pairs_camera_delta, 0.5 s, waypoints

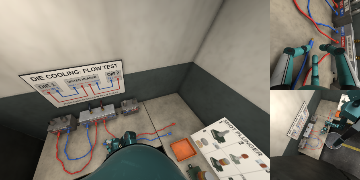R -209 416 702, -76 20 62, 2 -95 32, 30, tips 0 -23 152, 20 12 153, -20 12 153. Base. Camera 852, 0 -68 -73

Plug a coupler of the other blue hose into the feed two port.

position x=+14 y=+10 z=+12 rotation rx=-0.6 ry=-1.9 rz=-5.3 grip=-1 thumb thumb_x=+0 thumb_y=+0 thumb_z=+0 index index_x=+0 index_y=+0 index_z=-1 middle middle_x=+1 middle_y=+0 middle_z=+0 | base forward=+0 left=+0 turn_left=+0.0
